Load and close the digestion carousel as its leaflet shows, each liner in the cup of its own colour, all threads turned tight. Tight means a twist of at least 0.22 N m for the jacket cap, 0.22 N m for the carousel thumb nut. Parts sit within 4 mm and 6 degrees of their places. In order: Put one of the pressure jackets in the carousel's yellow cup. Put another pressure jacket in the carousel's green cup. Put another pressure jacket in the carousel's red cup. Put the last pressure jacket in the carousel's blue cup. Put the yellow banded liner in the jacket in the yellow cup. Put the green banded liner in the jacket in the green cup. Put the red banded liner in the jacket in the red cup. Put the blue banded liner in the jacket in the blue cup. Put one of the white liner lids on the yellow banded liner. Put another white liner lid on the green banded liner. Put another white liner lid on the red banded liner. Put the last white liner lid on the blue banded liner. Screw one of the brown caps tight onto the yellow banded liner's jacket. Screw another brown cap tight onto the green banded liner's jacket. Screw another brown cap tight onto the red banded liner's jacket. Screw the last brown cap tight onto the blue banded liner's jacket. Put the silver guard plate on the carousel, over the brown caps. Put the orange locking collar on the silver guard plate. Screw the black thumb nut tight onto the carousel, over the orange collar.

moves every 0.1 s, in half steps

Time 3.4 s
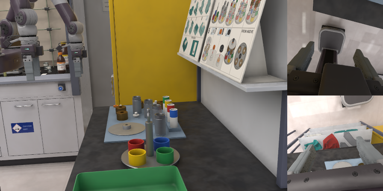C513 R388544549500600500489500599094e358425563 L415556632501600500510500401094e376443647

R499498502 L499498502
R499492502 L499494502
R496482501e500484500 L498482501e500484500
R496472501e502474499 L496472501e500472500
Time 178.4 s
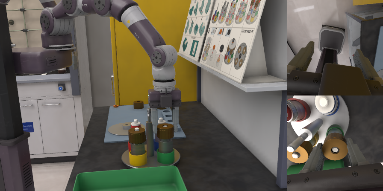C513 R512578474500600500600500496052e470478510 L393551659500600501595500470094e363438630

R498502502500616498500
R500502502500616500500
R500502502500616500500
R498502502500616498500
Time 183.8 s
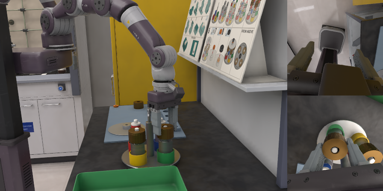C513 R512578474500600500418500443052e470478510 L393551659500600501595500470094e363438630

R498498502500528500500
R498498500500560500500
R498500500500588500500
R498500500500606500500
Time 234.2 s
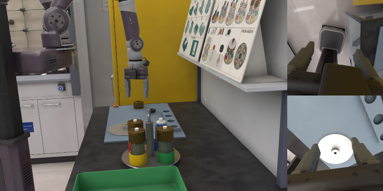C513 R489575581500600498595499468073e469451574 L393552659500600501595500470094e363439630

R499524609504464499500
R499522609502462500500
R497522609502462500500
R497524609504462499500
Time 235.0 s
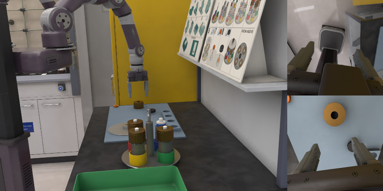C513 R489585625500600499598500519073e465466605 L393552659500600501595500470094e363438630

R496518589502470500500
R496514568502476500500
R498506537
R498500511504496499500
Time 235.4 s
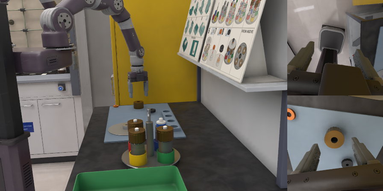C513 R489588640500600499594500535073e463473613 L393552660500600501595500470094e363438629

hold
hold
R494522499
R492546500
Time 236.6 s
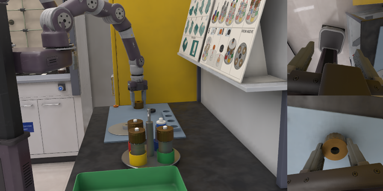C513 R488600640500600500593500536051e464483614 L393552659500600500595500470094e363438630

R498498498500500500490
R498498498500500500490
R498498498500500498490
hold
hold
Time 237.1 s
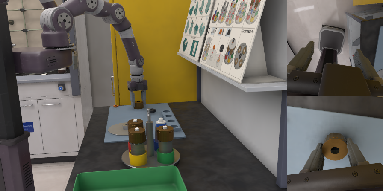C513 R488600640501600500593499536051e463483614 L393552659500600501595500470094e363438630

hold
hold
R499470494500496500500
R501442485500490500500
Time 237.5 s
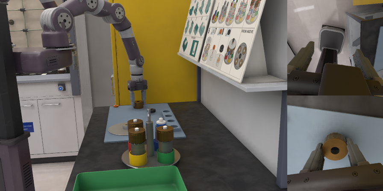C513 R488598639500600500593500537051e463481614 L393552660500600500595500470094e363438630

R506438454500468500500
R509448418500442500500
R513458397500428500500
R513466391498426500500
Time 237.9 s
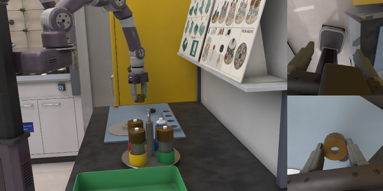C513 R490588627501600501578499563051e466468604 L393552659500600500595500470094e363438629

R513472391498424500500
R514472393498422500500
R514472393498422500500
R513470391498424500500
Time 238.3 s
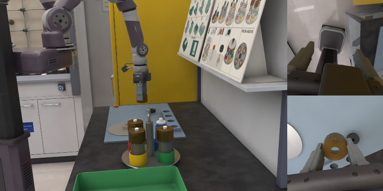C513 R494582601500600501524499597051e471460589 L393552659500600500595500470094e363438630

R515470388498424500500
R515470390498424500500
R515472390500424500500
R515472390500422498500
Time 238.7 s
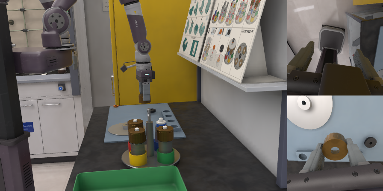C513 R498577577500600501468499595051e473454572 L393552659500600500595500470094e363438630

R515472390498422498500
R515472390498424498500
R515472390498424500500
R517472388498422500500
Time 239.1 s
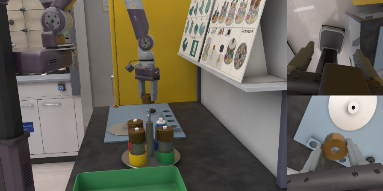C513 R501572554500600501421499561051e473451555 L393552659500600500595500470094e363439630

R517470388498422498500
R515472388500424498500
R515472390500424498500
R515472390498422498500
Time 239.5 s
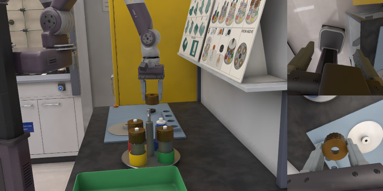C513 R505566530500600501400500508051e470449541 L393552659500600500595500470094e363439630

R517470388498422498500
R517472388498424498500
R517476388498424498500
R514484395498428498500
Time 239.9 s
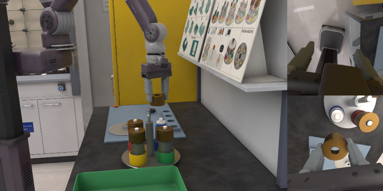C513 R508561507500600500412500452051e468451529 L393552659500600501595500470094e363439630

R509512428500450498500
R505536464500474500500
R501528487
R502506498498498498500
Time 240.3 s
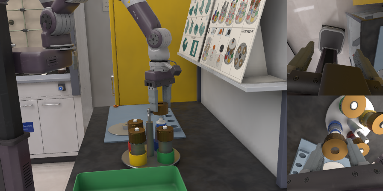C513 R510566497499600501426500432051e470458522 L393551659500600501595500470094e363439630

hold
hold
hold
R498498498
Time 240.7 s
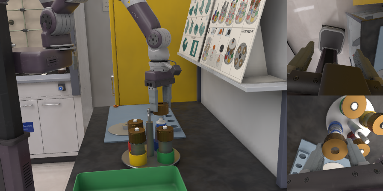C513 R510566497500600500426500432051e470458522 L393552659500600501595500470094e363438630

hold
hold
hold
R498518500
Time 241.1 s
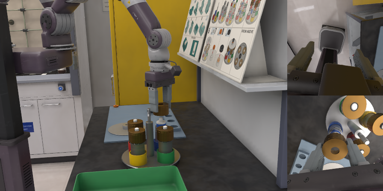C513 R510566496500600500426500432051e470458522 L393552659500600501595500470094e363439630

R498540498
R498544498
R498536498
R498526500
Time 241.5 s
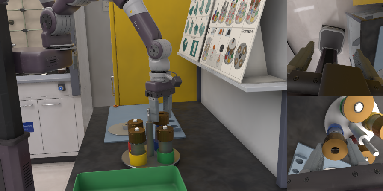C513 R510575496500600500426500432051e472466521 L393551659500600501595500470094e363439630

R496516501
R498506500
hold
hold
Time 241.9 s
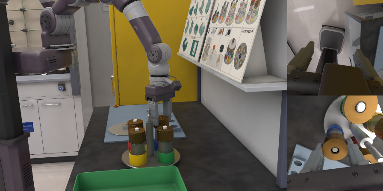C513 R510578496500600500426500432051e472468520 L393552659501600501595500470094e363438630

hold
R498500500500534500500
R498500500500570500500
R498500500498594500500
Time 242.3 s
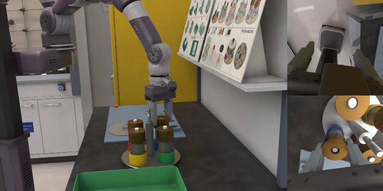C513 R510578496500600500416501446051e472468520 L393552659500600501595500470094e363439630

R498500500498608500500
R498502500500614500500
R498502500500614500500
R498502500500614502500
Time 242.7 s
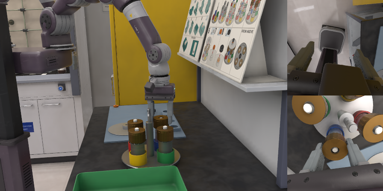C513 R510578496501600499406501534051e472467520 L393552659500600501595500470094e363439630

R498500500500614502500
R496502501500614500500
R496502501500616500500
R496500501502616500500
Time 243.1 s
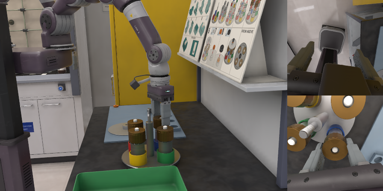C513 R510578496500600499465501594051e472468521 L393552659500600501595500470094e363439630

R497500503502614500500
R498500502502614500500
R498500502502614500500
R497500503502616500500
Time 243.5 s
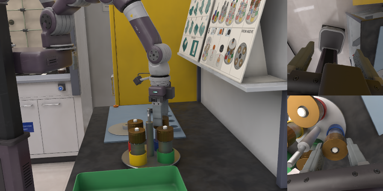C513 R510578496500600499548500588051e472468521 L393551659500600501595500470094e363439630

R498500502500616500500
R498500502500614500500
R498500502502614498500
R498502500502614498500
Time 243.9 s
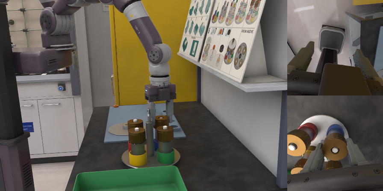C513 R510578496500600500598500520051e472468521 L393552659500600501595500470094e363439630

R500500500500614500500
R500500502500616500500
R500500502500614498500
R498502500500614498500
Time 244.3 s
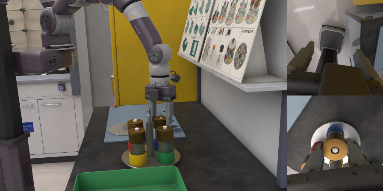C513 R510578496500600500579500439051e473468521 L393552659500600501595500470094e363439630

R500500500500614500500
R500500500500616500500
R500500500500612500500
R500502498500600498500
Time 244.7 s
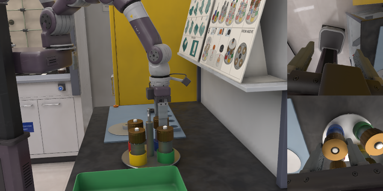C513 R510578496500600500506500400051e473468520 L393552659500600501595500470094e363439630

R500500498498582500500
R500500498498548500500
R498500500500518500500
hold
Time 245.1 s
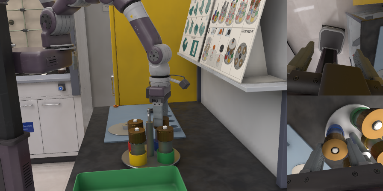C513 R510578496500600500466500406051e473468520 L393552659500600501595500470094e363439630

hold
R498496500500500500500
hold
hold
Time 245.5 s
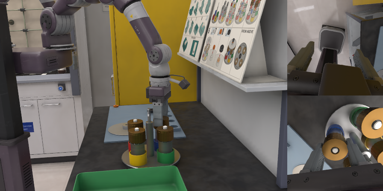C513 R510578496500600500466500406051e472468520 L393551659500600501595500470094e363439630

hold
R498498500500500500510
R498498500500500500509
hold
hold
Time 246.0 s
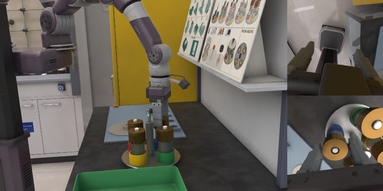C513 R510578496500600500466500406060e472468520 L393552659500600501595500470094e363438630

R498498500500496500500
R498498500500470500500
R498498498500438498500
R498498498500412498500
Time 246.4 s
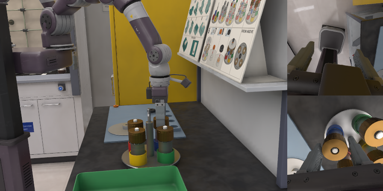C513 R510578496501600500496500400060e472468520 L393552659500600501595500470094e363439630

R498498500500396500500
R498498500500386500500
R498498500500386500500
R496498501500386500500
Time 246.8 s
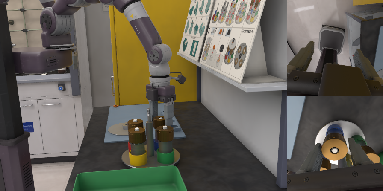C513 R510578496500600500572500431060e472468520 L393552659500600501595500470094e363439630

R496498501500384500500
R498498500502384500500
R498498500502386500500
R498498500500386500500
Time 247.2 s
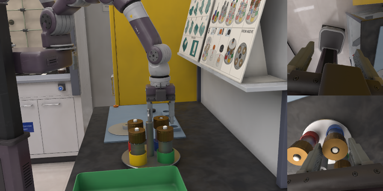C513 R510578496500600500599500510060e472468520 L393552659500600501595500470094e363439630

R498498500500386500500
R498498500500384500500
R498498500500384500500
R498498500500386500500
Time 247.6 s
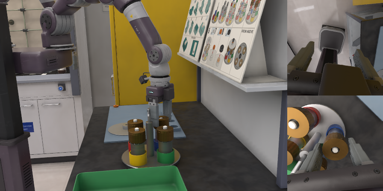C513 R510578496500600500557500583060e472468520 L393552659500600501595500470094e363439630

R498498500500386500500
R498498500500386500500
R498498500500386500500
R498498500500384500500
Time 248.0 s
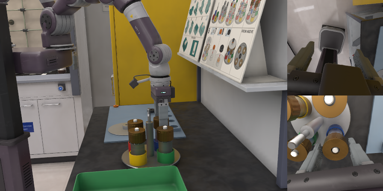C513 R510578496500600500474500597060e472468520 L393552659500600501595500470094e363439630

R498498500500384500500
R498498500500386500500
R498498500500386500500
R498498500500386500500
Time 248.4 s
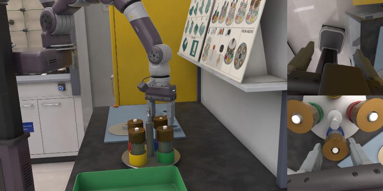C513 R510578496500600500410500543060e473468521 L393552659500600501595500470094e363439630

R496498501502386500500
R496498501502386500500
R498498500500386498500
R498498500500396498500
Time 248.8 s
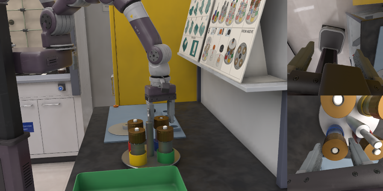C513 R510578496500600500408500460060e472468520 L393552659500600501595500470094e363439630

R498498500500414500460
R498498500500446500460
R498498500500478500460
R498498500500496500490
